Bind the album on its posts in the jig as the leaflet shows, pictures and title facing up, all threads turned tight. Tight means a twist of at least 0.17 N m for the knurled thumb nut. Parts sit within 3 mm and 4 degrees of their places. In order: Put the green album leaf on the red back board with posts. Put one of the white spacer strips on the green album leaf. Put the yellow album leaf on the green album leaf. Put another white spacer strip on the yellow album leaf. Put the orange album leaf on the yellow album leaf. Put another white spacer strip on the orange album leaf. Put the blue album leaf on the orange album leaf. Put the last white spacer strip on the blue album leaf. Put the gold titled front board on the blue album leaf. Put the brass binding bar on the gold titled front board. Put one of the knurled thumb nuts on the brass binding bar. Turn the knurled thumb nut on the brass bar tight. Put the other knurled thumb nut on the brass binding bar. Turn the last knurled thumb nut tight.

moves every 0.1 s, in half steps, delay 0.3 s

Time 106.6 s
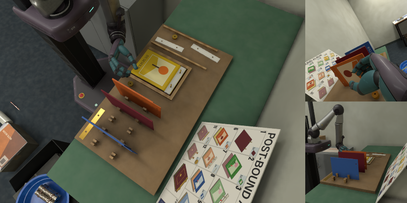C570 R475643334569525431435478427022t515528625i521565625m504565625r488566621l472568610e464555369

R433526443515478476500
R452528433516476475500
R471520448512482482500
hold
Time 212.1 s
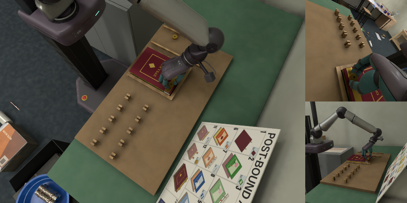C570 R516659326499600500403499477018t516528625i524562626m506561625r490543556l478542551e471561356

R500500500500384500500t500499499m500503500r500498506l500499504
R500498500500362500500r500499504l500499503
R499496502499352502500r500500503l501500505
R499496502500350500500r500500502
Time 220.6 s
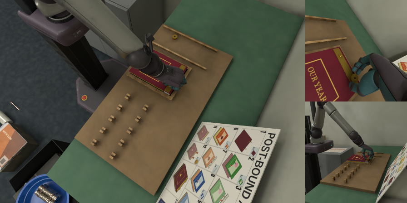C570 R516660326500600499600501508028t515525624i524568625m507568625r490541566l479539560e436541343

R496500495501350503500
R496500495501350503500
R496500498499358502500
R496498498501396503500
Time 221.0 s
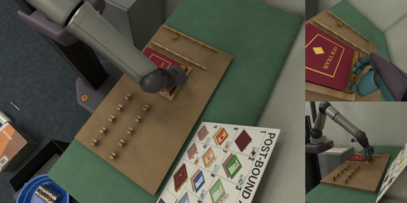C570 R516659326501600499560500580028t516525624i524568625m507568625r490541566l479539560e440553334

hold
hold
hold
R498500499500498500500
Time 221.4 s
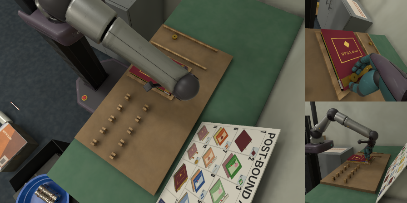C570 R516660326501600500486501599028t515525624i524568625m507568625r490541566l479539560e453566333

hold
hold
Rt500505500i500495500m500495500
R500498500
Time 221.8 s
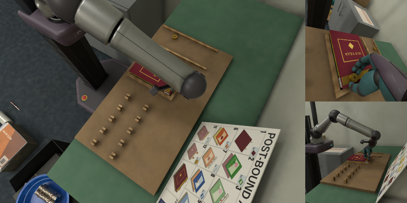C570 R516660326500600500477500597028t515525624i524568625m507568625r490541566l479539560e455568334

R500498500498502499500t500505500i500495500m500494500
Rt500505500i500495500m500497500
R497498501500504500500t500501500i500499500
R497498501500504500500t501508498i499496499m500496498r500500499l500500499
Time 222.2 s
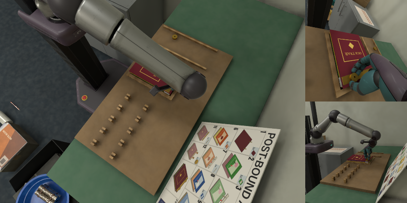C570 R516660326500600500476500597021t515529625i524564625m507564626r490541566l479539560e455568334

R497500501500506500500t501515495i498493497m499492496r500500497l500500497
R497498501500510500500t502517494i498492497m499491496l501500497
R497498501500528500500t502518494i499491497m499490496r500500497
R499498502501552498500t502517495m500491497r500500497l501501497
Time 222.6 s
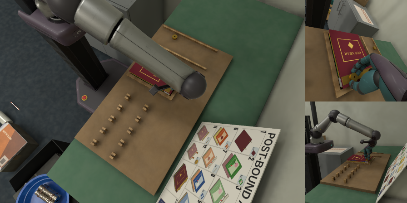C570 R516660326500600499478501598018t515530625i524563626m507563626r490541565l479539559e455568334

R499498502501590498500t502514496i499493498m500493497
R499498502501622498500r500500497l500500498
R499498502501644498500l500500498
R499498502501654498500t501515496m500494498r500501497l500500498e427408526
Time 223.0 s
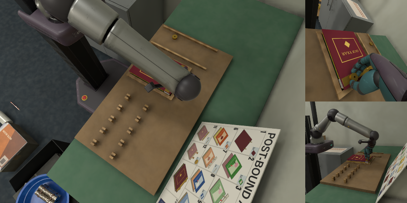C570 R516660326500600499497501600016t515531624i524562625m506562625r490541561l479540555e453566333

R500498500501656498500
R500498500501658498500t501517495i499492498m500493498l500501499
R498498499500658500500t502520494i498491498m500492497r499501499l500501499
R496498498498658499500t502522493i498491497
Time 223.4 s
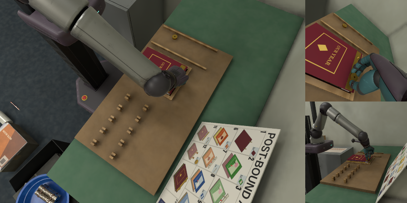C570 R516660326500600500569500573017t515530624i524562625m506561625r490541558l479540553e440554333

R496498498498656499500r499501499l500501499
R496498498498652499500r500501499e565458603
R497498496498646499500t503521493m499491496
R497498496497642501500e582490596
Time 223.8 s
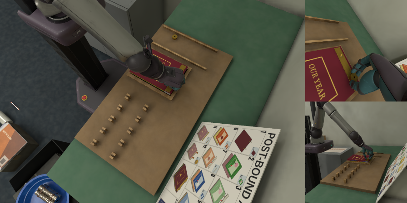C570 R516660326500600501600500492016t514530624i524561625m507561625r490542557l478541552e435541342

R497496496497644501500
R496498498499648502500
R496498500499654502500
R496498503499656502500m500493497
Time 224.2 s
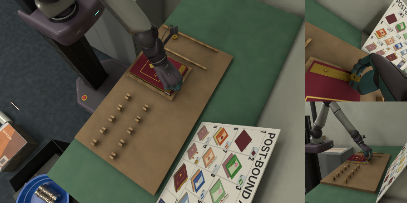C570 R516660325501600500561500421016t515530625i524561625m506560625r490543556l478542551e446536358

R496498503501656503500
R496498503502656501500
R497498501502656501500
R497498501502656501500
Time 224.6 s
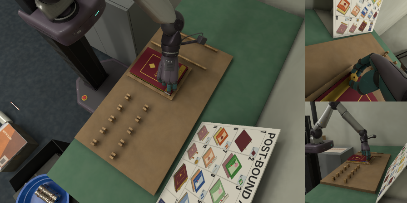C570 R516660325501600499479500402016t515530625i524561625m506560625r490543556l478542551e458542363

R497498501502626501500
R497498501502578501500
hold
hold
